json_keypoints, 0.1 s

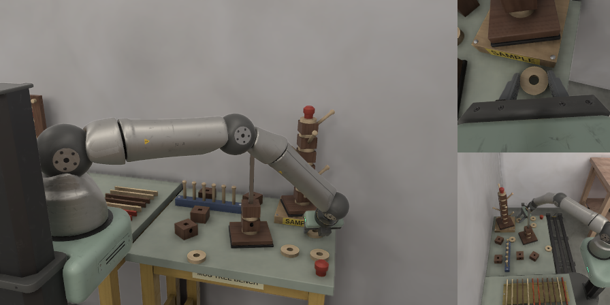R 555 -506 738, 66 22 -72, 31 -95 0, 51. Base. Camera -635 -524 1391, 92 24 -32, 25 -97 1
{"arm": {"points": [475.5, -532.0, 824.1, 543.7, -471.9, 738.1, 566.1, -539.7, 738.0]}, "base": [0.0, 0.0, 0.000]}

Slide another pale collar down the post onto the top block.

{"arm": {"points": [475.7, -531.8, 837.3, 545.3, -476.7, 751.0, 564.5, -534.9, 751.1]}, "base": [0.0, -0.2, 0.000]}
